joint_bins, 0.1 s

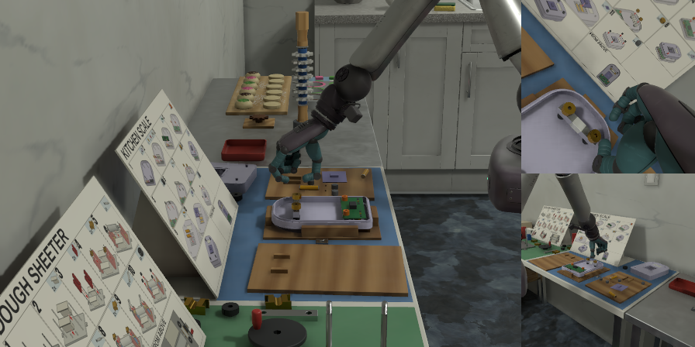R joints 16 33 31 114 -136 1 110, 533 144 75, 5 2 -100, 85 52 5, 15, tips 17 26 107, 17 68 107, 6 44 74, -10 40 66, -21 39 59. Torso joints 638. Base. Camera 60 1636 641, 33 -89 -33, -94 -34 -2

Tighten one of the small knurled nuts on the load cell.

128 128 128 128 128 128 128 40 128 128 128 128 128 128 128 128 128 128 128 128 128 128 128 128 128 128 128
